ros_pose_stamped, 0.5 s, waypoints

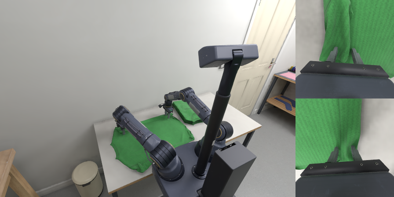R 647 -188 21, 0 0 -100, 100 4 0, 41. L 623 283 21, 0 0 -100, -100 -3 0, 45. Base. Camera -369 475 1016, 77 -34 -55, -41 -91 -1
right_pose: {position: {x: 0.6466, y: -0.1881, z: 0.0206}, orientation: {x: -0.694, y: -0.720, z: 0.000, w: 0.003}}
right_gripper: {position: 0.0408}
left_pose: {position: {x: 0.6231, y: 0.2833, z: 0.0207}, orientation: {x: 0.719, y: -0.695, z: 0.001, w: 0.002}}
left_gripper: {position: 0.0451}
base: {forward: 0.0000, left: 0.0000, turn_left: 0.000}

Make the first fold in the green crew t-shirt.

right_pose: {position: {x: 0.6488, y: -0.1884, z: 0.0210}, orientation: {x: -0.694, y: -0.720, z: -0.001, w: 0.001}}
right_gripper: {position: 0.0269}
left_pose: {position: {x: 0.6267, y: 0.2835, z: 0.0207}, orientation: {x: 0.719, y: -0.695, z: 0.000, w: 0.003}}
left_gripper: {position: 0.0301}
base: {forward: 0.0001, left: 0.0001, turn_left: 0.000}
